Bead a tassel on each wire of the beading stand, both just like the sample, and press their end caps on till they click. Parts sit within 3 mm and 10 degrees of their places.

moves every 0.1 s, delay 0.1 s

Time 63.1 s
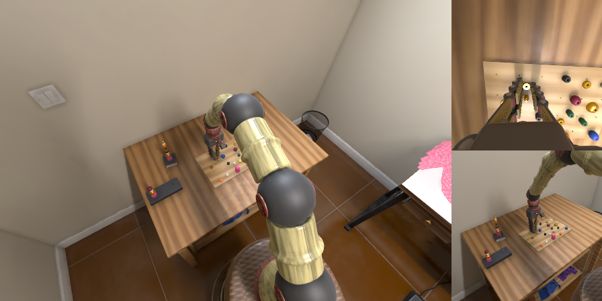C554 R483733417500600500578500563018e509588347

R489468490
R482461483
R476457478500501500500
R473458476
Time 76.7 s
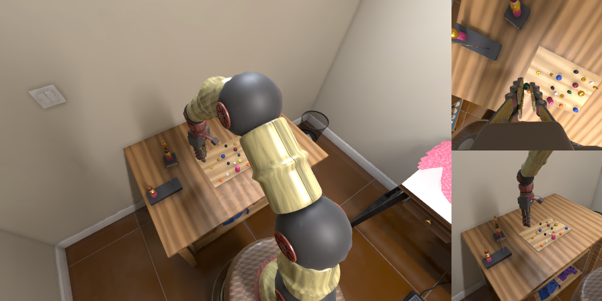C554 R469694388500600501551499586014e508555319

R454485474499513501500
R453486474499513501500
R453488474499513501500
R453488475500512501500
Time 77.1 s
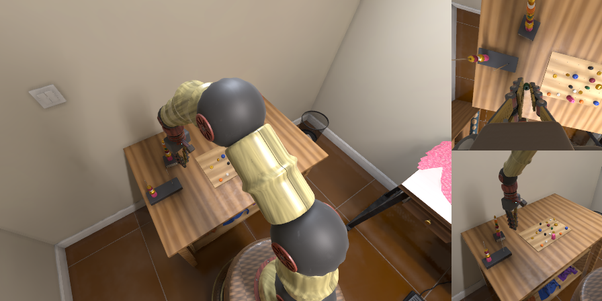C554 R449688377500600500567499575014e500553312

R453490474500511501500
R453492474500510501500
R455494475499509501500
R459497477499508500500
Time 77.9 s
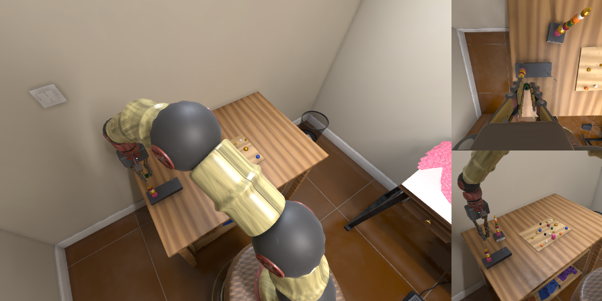C554 R413686359500600500584500555014e483558304

R497501497
R500500499
R501500499
hold
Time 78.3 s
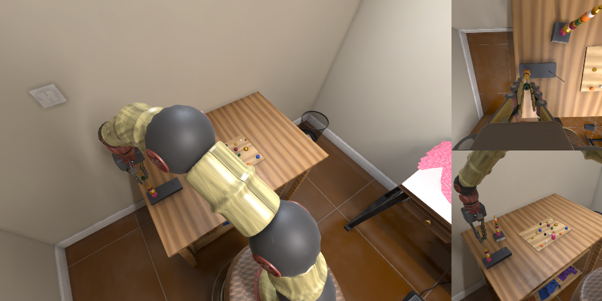C554 R411687358500600500584500555014e482559304

R501499499
hold
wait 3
R502500499
R502502499
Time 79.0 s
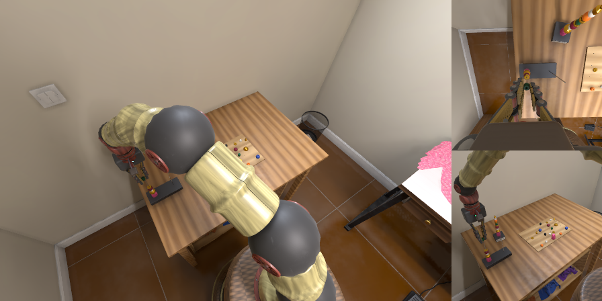C554 R411688358500600500584500555014e482559304

R502504499
R501504500
R501504500
R501504499
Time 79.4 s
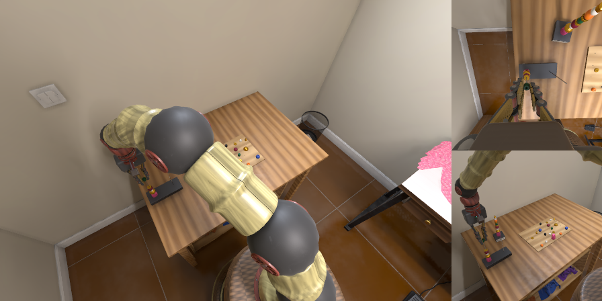C554 R411690358500600500584500555014e481560305

hold
hold
hold
hold
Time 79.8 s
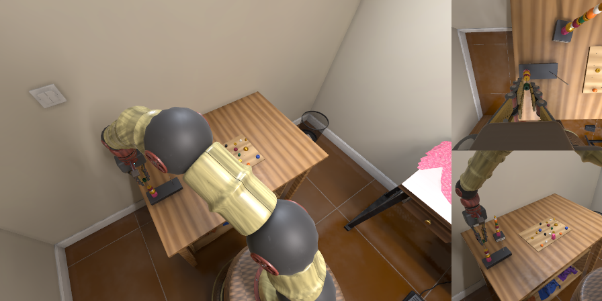C554 R411691358500600500584500555014e481561305

R501508499
R501518500
R502526499
R501526499
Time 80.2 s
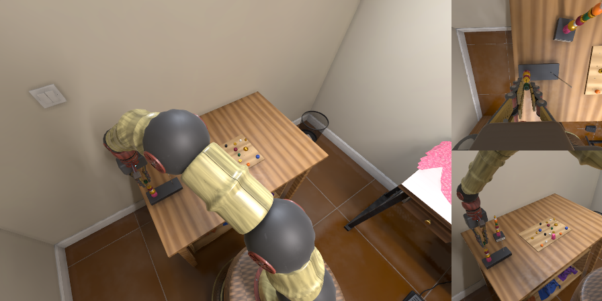C554 R411696358500600500584500555014e479563306

R502521499
R501512499501500500512
R502504499
hold
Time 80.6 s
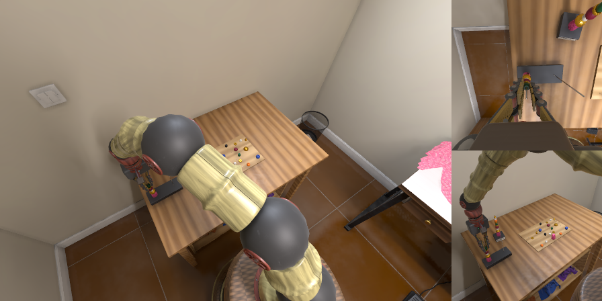C554 R411705357500600500584499555014e477568308

hold
hold
hold
hold
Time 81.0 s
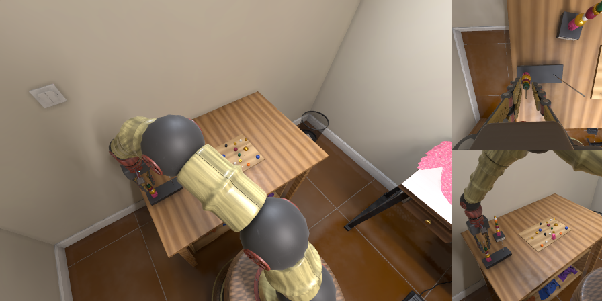C554 R411705358500600501584500555026e477568308

hold
R505494492
R511489484
R521483474
R530480471500499500507
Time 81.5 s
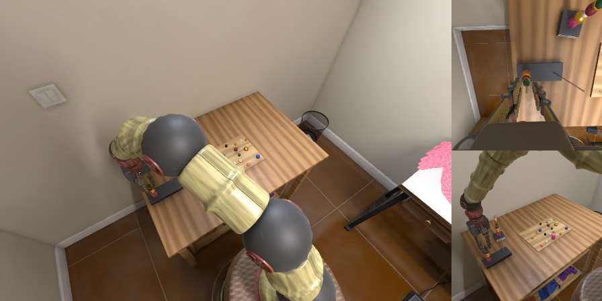C554 R414703353500600501584500555026e481562304

R540484481499496500500
R547492496499493500500
R550501514499490500500
R549507526500488499500
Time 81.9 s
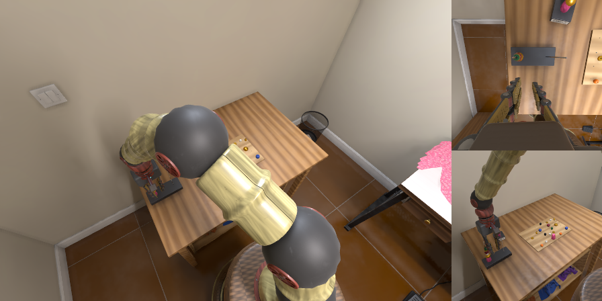C554 R431698349499600500579500561031e491554302

R546511533500487499500
R542513535500486499500
R540515537500485500500
R539516538501484500500
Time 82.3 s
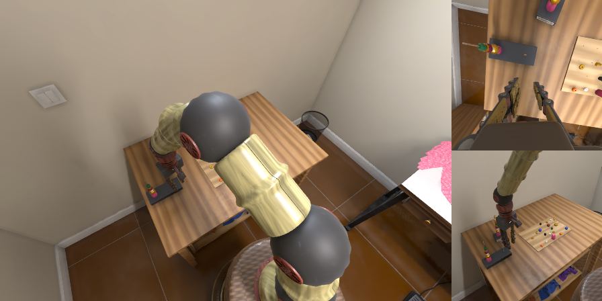C554 R447702360500600500568501573033e496555308

R538517540501485500500
R536518540501485499500
R534520541501486499500
R532520541501487500500
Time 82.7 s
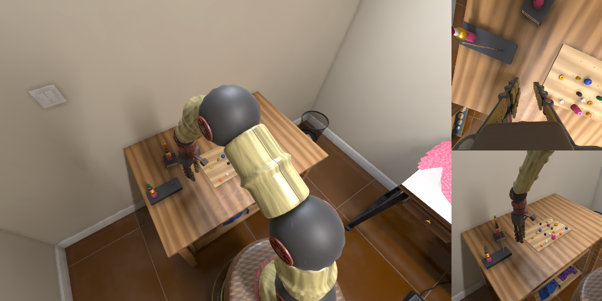C554 R464712379500600499548501588033e502563323

R530521540501488500500
R528522537501490500500
R523521530502493500500
R516519522502496500500
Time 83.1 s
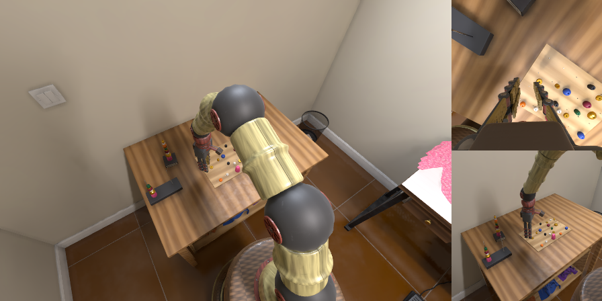C554 R474720393499600499534501594033e506570332

R509514511
R503510503
R501505499
R500501499
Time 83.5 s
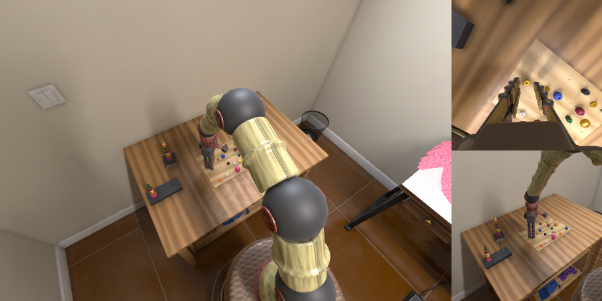C554 R479727399499600500531500595033e507577337

R501499500
hold
hold
hold
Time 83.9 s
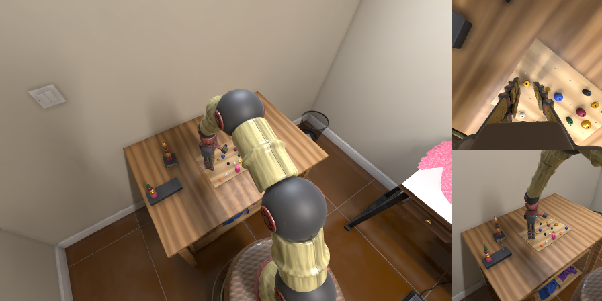C554 R479728399500600500531500595033e507577337

hold
R501500499
R502502499
R502504499
R502504499
R501504499
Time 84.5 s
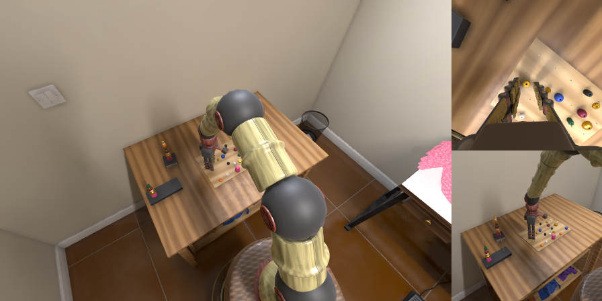C554 R479730399500600500531500595033e506578338

R501504499
R501504499
R501503499
R501502500
